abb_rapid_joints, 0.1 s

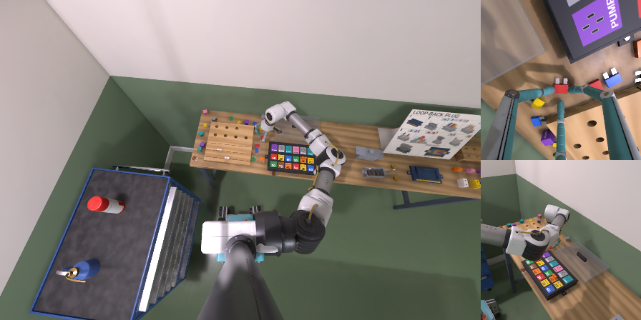R joints 64 37 -72 72 -107 76 96, 628 -153 8, 10 14 -98, -44 89 8, 30, tips 0 -22 199, 19 12 199, -16 10 199. Torso joints 440. Base. Camera 38 -9 1083, 36 0 -93, -1 -100 0
MoveAbsJ [63.5,37.1,-71.5,72.0,-107.0,75.8,95.7], vmax, fine, tool0;
g_MoveTo 29.6;
Set_thumb [0.0,-21.8,199.3];
Set_index [19.4,12.2,199.1];
Set_middle [-16.4,9.5,199.0];
Set_torso [439.5];
Set_base [0.0,0.0,0.0];

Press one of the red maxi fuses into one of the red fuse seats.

MoveAbsJ [63.4,37.1,-71.5,71.9,-106.9,75.7,95.6], vmax, fine, tool0;
g_MoveTo 11.9;
Set_thumb [0.0,-17.2,198.5];
Set_index [14.9,7.4,198.1];
Set_middle [-13.5,7.4,198.3];
Set_base [0.0,0.2,0.0];
